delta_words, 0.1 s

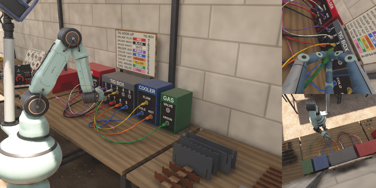R -264 570 1632, 9 27 96, 90 -43 4, 12, tips 0 -17 145, 8 3 143, -14 8 145. Base. Camera 782, 0 33 94, 100 -1 0

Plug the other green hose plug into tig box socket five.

R right 26 down 8 away 13 tipnear 3 cw 11 tipright 1 close 12t499515491i499498499m514481488 B500500500
